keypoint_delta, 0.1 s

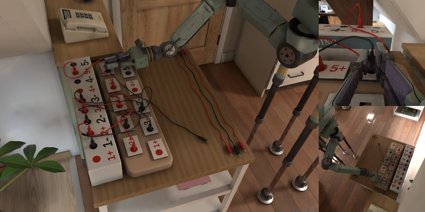R -165 844 967, -94 8 -32, -32 -3 95, 11. Base. Camera 920, 3 75 66, 100 -4 0

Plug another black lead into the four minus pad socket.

R499512499497509511504510491 B500500500
